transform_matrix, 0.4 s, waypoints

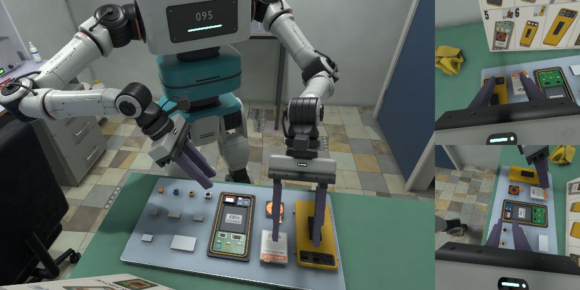R 458 -116 91, 29 48 -83, 86 -51 0, 28. L 671 2 72, 54 -32 -78, -51 -86 0, 70. Base. Camera 931 -235 585, -74 24 -62, 34 94 -6
right matrix: 0.423 0.859 0.288 0.458 0.713 -0.512 0.480 -0.116 0.559 0.002 -0.829 0.091; gripper: 0.028
left matrix: 0.670 -0.508 0.541 0.671 -0.395 -0.861 -0.320 0.002 0.629 0.001 -0.778 0.072; gripper: 0.070
base: 0.000 0.000 0.000

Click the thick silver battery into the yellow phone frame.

right matrix: 0.424 0.860 0.284 0.411 0.718 -0.510 0.474 -0.190 0.552 0.003 -0.834 0.093
left matrix: 0.671 -0.509 0.540 0.651 -0.396 -0.861 -0.320 -0.031 0.628 0.001 -0.779 0.059
